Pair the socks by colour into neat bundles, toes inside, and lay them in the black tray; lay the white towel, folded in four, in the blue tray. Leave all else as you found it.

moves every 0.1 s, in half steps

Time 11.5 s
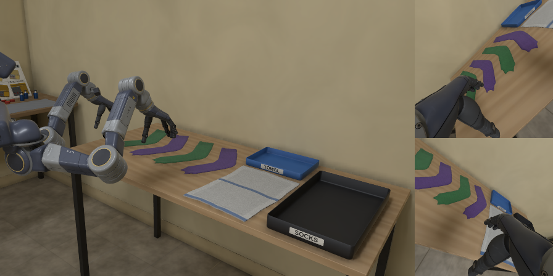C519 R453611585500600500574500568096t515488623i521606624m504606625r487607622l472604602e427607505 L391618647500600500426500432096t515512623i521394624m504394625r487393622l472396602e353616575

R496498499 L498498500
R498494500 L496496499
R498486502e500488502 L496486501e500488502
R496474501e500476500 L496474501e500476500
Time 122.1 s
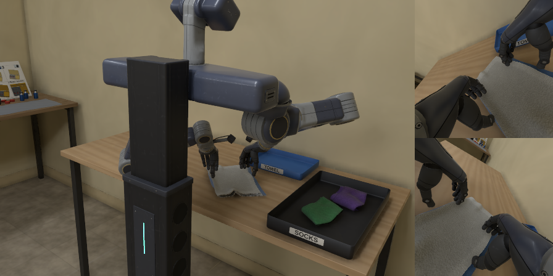C519 R545652607490599496452498588065t515507624i521587625m504586625r487587622l472589609e603566530 L509652601510599501487502401051t515486625i521420625m504420626r488419621l473417610e429635577

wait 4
R498498500
hold
hold
hold
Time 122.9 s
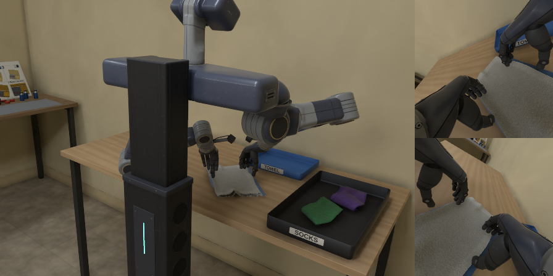C519 R545652608490599496452498588065t515507624i521587625m504586625r487587622l472589609e603566530 L509652601510599501487502401051t515486625i521420625m504420626r488419621l473417610e429635577

R499506496 L503508496
R500514492502502500500 L505516495502502500500
R498526487504504501500 L507526495502504500500
R499534485504504499500 L509534494502504500500
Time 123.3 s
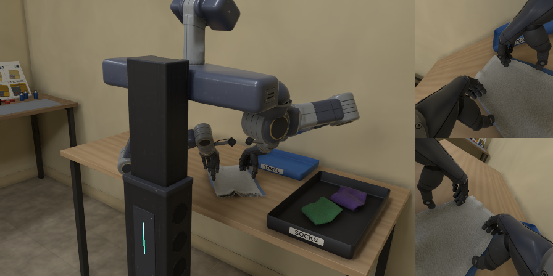C519 R545654607490599497453497588065t515507624i521587625m504586625r487587622l472589609e603567530 L510654600510599501486503401051t515486625i521420625m504420626r488419621l473417610e428634578

R498534487502504498500 L507534495502502502500
R500528492e494502511 L505528497502502502500
R499518496e497504507 L503520496
R499512496 L501514496
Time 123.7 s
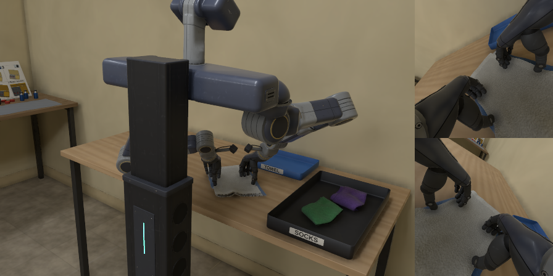C519 R545660605490600499455496589065t515507624i521587625m504586625r487587622l472589609e602566532 L512660600509600502484504401051t515486624i521420625m504420625r488419621l473417610e427633579

Rt500505500i500496500m500496500r500496500l500497500 L500514498t500495500i500504500m500505500r499504500l500502500
R500512498t500506500i500495500m500495500 L500514498t500495500i500505500r499505500l500503500
Ri500495500r500495500l500496500 L500514498500500500500i500505500
Ri500495500m500495500r500495500l500496500 Li500505500m500505500r500505500l500503499
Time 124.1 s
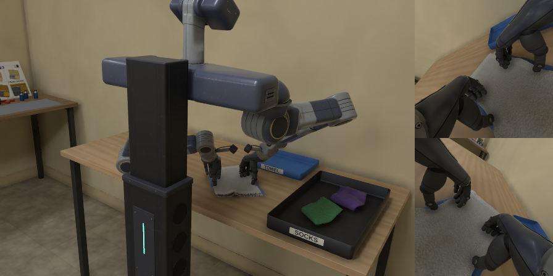C519 R544660605491600499455496589061t515507624i521583625m504584625r488584622l473586609e602567532 L512660599509600502484504401047t514485624i521423626m504422625r488423621l473420610e427633579

Rt500502500i500495500m500495500r500495500l500495500 Li500505500m500505500r500504500
Ri500495500r500495500l500496500 Li500506500m500505500r500504500l500503500
Ri500495500m499495500r500495500l500496500 Lt501500500i500506500m500505500r500504500l500506500
Ri500495500m499495500r500495500l500496500 Li500506500m500505500r500504501
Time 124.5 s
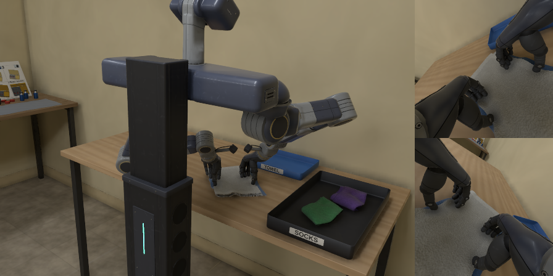C519 R544660605491600499455496589058t514506624i521579625m505581625r488580622l473581609e602567532 L512660599510600502484504401043t514485624i521428626m504425625r488428621l473423609e427633579

Ri500495500r500495500l500496500 L498514500i500506500m500505500r500504501l500505500
Ri500495500m500495500r500495500l500496500 Li500507499m500505500r500504500l500505500
Ri500495500r500494500l500496500 Li499507499m500505500r500505500l500505500
Ri500494500m500496500r500494500l500496500 Li499507499m500505500r500506500l500505500
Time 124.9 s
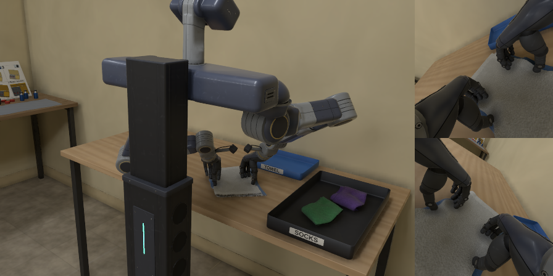C519 R544660605490600499455496589054t514506624i521573626m505576625r488574622l473575609e602567532 L512660600510599502484504401039t514486624i521435625m504429625r488433622l473431609e427633579

Ri500494500m499496501r500494500l500496500 Lm500505500l500505500
Ri500494500m499496501r500494499l500495500 Li500505500m500505500r500506500l500505500
Ri499493500m499495501r500494499l500495500 Li500505500m500505500r500506500l500505500
Ri499493500m500495500r500494499l500495500 Li500505500m500505500r500506499l500505500
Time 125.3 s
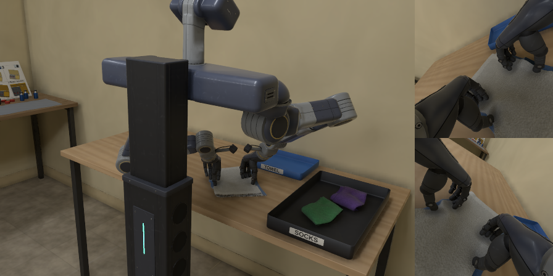C519 R544660605490600499455496589050t514506624i521568626m504573626r488568622l472569609e602567532 L512660600510599502484504401035t514486624i521439626m504433625r488438622l472437609e427633579

Ri500492500m500494500r500495500l500495500 Li500507499m500505500r500507499l500505500
Ri500492499m500494499r500495500l500495500 Li500507499m500505500r500507499l500505500
Ri500491499m499494500r500495500l500494500 Li500507499m500505500l500505500
Ri500491499m499494500r500495500l500494500 Li500506499m500505500r500506499l500505500
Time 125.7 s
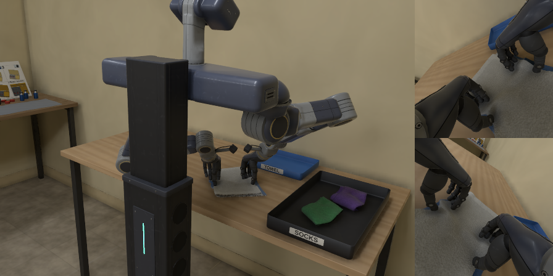C519 R544660605490600499455496589043t513506624i521561626m505568625r488562622l472563609e602567532 L512660600510599502484504401030t514486624i521444626m504438625r488444622l472443609e427633579

Ri500492499r500495500l500494500 Li500507499m500505500r500506499l500505500
Ri500492499m500494500r500495500l500494500 Lm500505500r500506500l500505500
R505512495i500492499m500494500r500495500l500494500 Li499506499m500505500r500506500l500505500
Ri499493499m500494500r500495500l500494500 Li499506498m500505500r500506499
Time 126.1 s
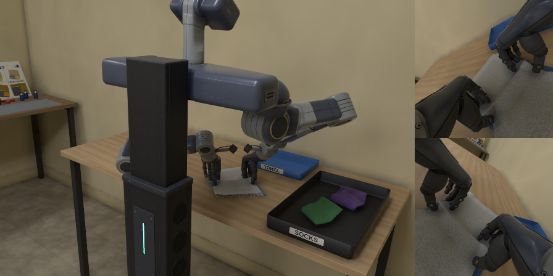C519 R544660605490600499455496589037t513507624i522554626m505563626r488557622l472555610e602567532 L512660600510599502484504401026t514486624i522449626m504442625r488449623l472449609e427633579

Ri499493498m499499499r500495500l501494500 Lt501490500i499503499m500501500r500503499l501500500
Rt502512500i499495498m499498499r500495500l501499500 Lt502483499i499506498m500502499r500503498l501500500
Rt502519499i499494497m500496498r500495500l501500500 Lt502476497i499509497m500504498r500503499
Rt502525498i499492497m500495499 Lt502477496i499511496m500506498l500501500
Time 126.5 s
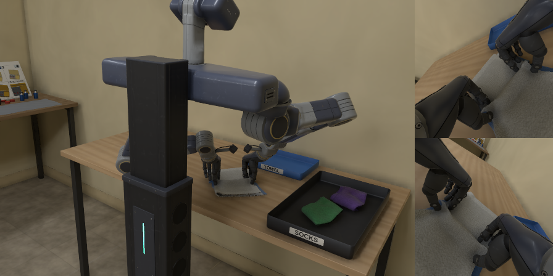C519 R544660605490600499455496589027t514513624i521548625m504560625r488552622l473552610e602567532 L512660599510599502484504401014t515477624i521452625m505444625r487452621l473450609e427633579

Rt502522497i499491497m500494499r500496499l500498500 Lt501482496i499511496m500507499
Rt501517497i500491496m500494499r500496499l500497500 Lt501482496m500507499r501502499
Rt501514497i500491496m500493499 Lm500506499
Rt501514497m500494499 Lt501481496m500506499
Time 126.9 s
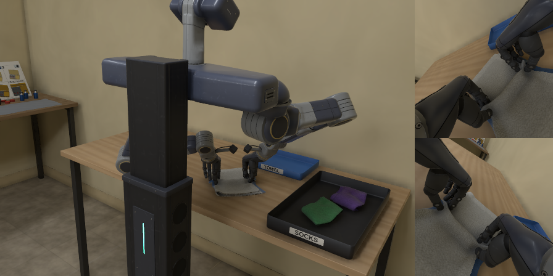C519 R544661605490600499455496589010t516524623i522545624m504554624r488548622l473549610e602567532 L512660599510599502484504401009t516474624i522452625m505448625r488454621l473451609e427633579

Rt501515497m500495499
Rt500516497m500495499 Lt501481495m500505498
Rt500517497m500494499
Rm500494499 Lm500505498
Rm500494499
Rt500517495m501493498
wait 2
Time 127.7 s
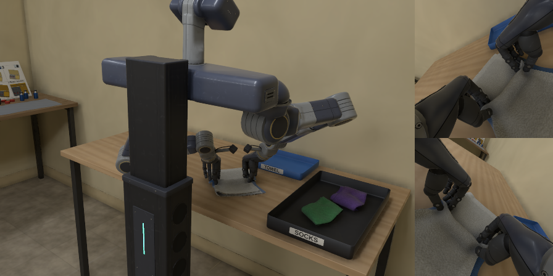C519 R544660605490600500455496589007t516527624i523546624m505551625r488547621l473549610e602567532 L512660599510599502484504401007t516473624i522452625m504450625r488454621l473451609e427633579

hold
Rt500517496
hold
hold
Rm500493497
hold
hold
Rt500517495
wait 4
R505510497
R505504497 L498506500
R505496497 L498498500
R504480499498500500500 L500482502500500500500
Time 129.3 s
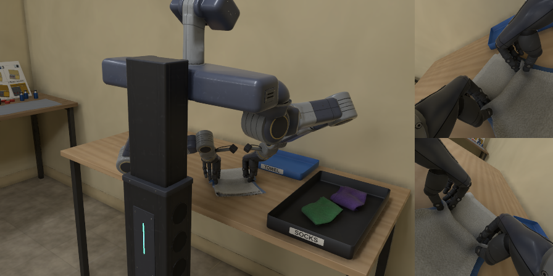C519 R544660605490600499455496589006t516527624i523546624m504550625r488547622l473549610e602567532 L512660599510600502484503401006t516473624i522452625m504451625r488454621l473451609e428633579

R502462498498500500500 L498464500498500500500m500504498
R499452496498500500500 L498454498
R497454495498500502500e504476491 L501454496498500498500
R496466497 L500464498
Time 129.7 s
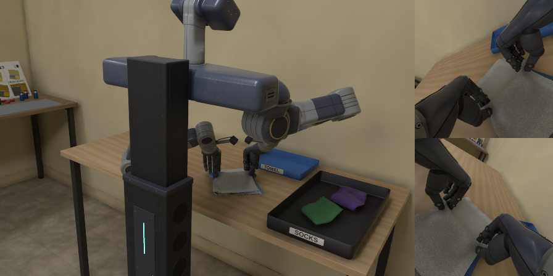C519 R544651605490599497455498589005t516527624i523546624m504549625r488547621l473549610e603561530 L512651600510599500484502401005t516472624i522452625m504451624r488454621l473451609e432636576

R498478500 L498478498
R498490500 L498490500
hold
hold
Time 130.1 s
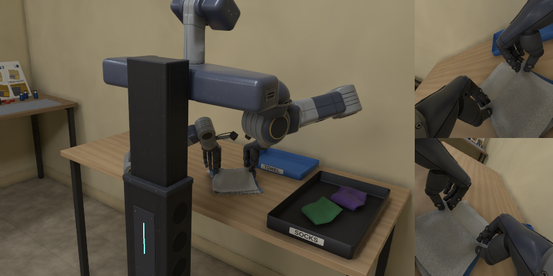C519 R544648605490599497455498589005t516527624i523546624m504549625r488547621l473549610e603560529 L512648600511599500484502401005t516472624i522452625m504451624r488454621l473451609e434637575

hold
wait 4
R498502498e505518495
Re514546482
Re515570474 L500500498
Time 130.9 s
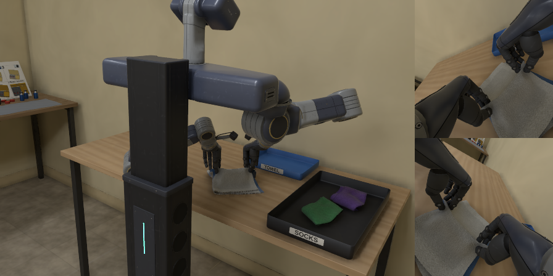C519 R544649605490599497455498589005t516527624i523546624m504549625r488547621l473549610e605564528 L512648600511599500484502401005t516472624i522452625m504451624r488454621l473451609e433636575

Re514580468
Re505586473
R498498498e499584473
Re493584474
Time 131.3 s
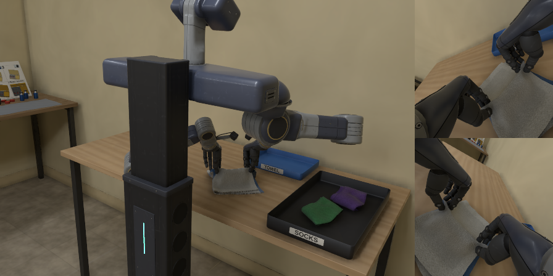C519 R544648605490599497455498589005t516527624i523546624m504549625r488547621l473549610e606582521 L512648600511599500484502401005t516472624i522452625m504451624r488454621l473451609e434637575

Re484586479
Re478584479
Re469582484
Re462580486
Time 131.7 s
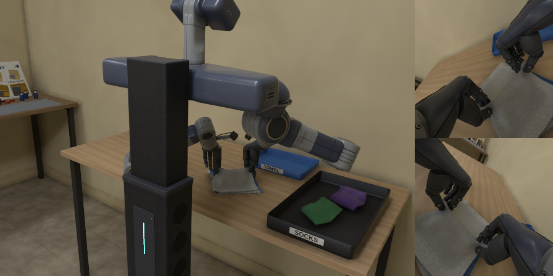C519 R544648605490599497455498589005t516527624i523546624m504549625r488547621l473549610e602600516 L512648600511599500484502401005t516472624i522452625m504451624r488454621l473451609e434637575

Re457576490
Re452572493
Re448566496
Re445560500
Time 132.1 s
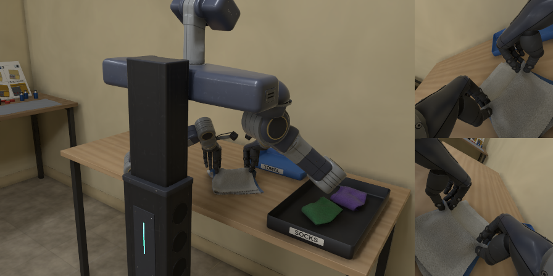C519 R544648605489599497455498589005t516527624i523546624m504549625r488547621l473549610e592616514 L512648600511599500484502401005t516472624i522452625m504451624r488454621l473451609e434637575

Re443554501
R498498500e440548505
R502494498500502498500e454534505 L500494500500502500500
R505486497500504498500e481514504 L504484503500504500500
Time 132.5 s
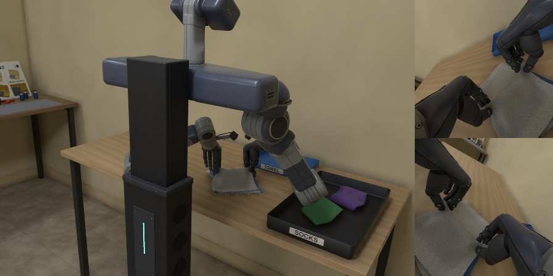C519 R544648605490599497456498590005t516527624i523546624m504549625r488547621l473549610e580626514 L512648600511599500484502401005t516472624i522452625m504451624r488454621l473451609e434637575

R511470498500508500500 L511470506500506500500
R517454497500512500500 L517456509500510500500e547510497
R521444498500516500500 L520446514500514500500e548496536
R525434499500520500500 L524436521500518500500t500482495r500499500e548478581
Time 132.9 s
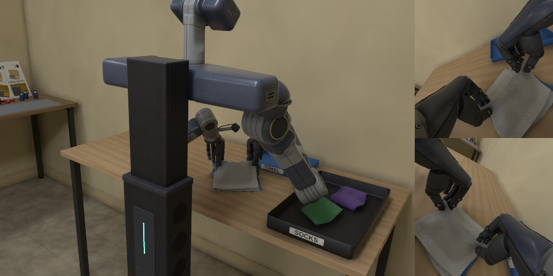C519 R548639604490599498463498593005t516527624i523546624m504549625r488547621l473549610e581624516 L515639602510599499476502403005t516472624i522452625m504451624r488455620l473451609e443639576

R531430500500524500500 L532430525500520500500e550462601
R536440501500528500500 L539438530500524500500e543458592
R540456502498530500500 L546454535500526500500e533462570
R544474504498534500500 L552472539500528498500e521468551
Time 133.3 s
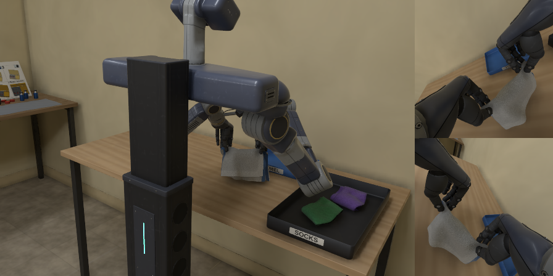C519 R556627605489599499483499599005t515527624i523546624m504549625r488547621l473549610e586620519 L524627609509600497460501408005t517471624i522452625m504451624r488454620l473451609e452630595

R546486507500536500500 L557486544500530498500e510470541
R548494507500536500500 L558494546498532500500
R549496510498536500500 L560498548498532500500
R548498513498534500500 L560500550500530500500m501504499
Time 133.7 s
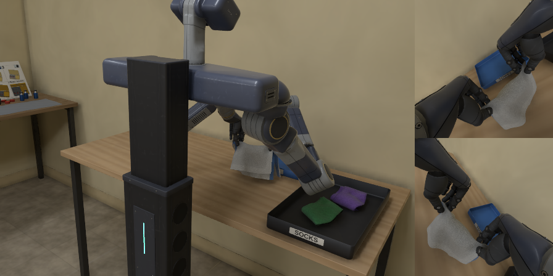C519 R566625607489599502510500599005t514528624i523546624m504549625r488547621l473549610e587619519 L537625619508599494439500420004t518471624i522452625m504451624r488454620l473451609e456624604

R548500517500532498500 L559502552500528500500
R550506526500526498500 L560506557500524498500
R550510536500520500500 L560512558500520498500t499482495m500504498
R550516544500516500500 L557520562502514498500e524472521
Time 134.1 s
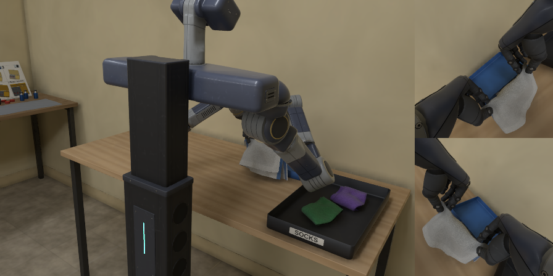C519 R577626613490599503530500595005t513528624i523546624m504549625r488547621l473549610e587617521 L550626631507599492426499433004t518471624i522452625m505452625r488454620l473451609e461617609

R549520550502512498500 L555524564503510496500e525472519
R547526552505508497500 L549530562503506496500
R545530553507506497500 L545534560505502495500
R542534555507502497500 L542538559507500495500
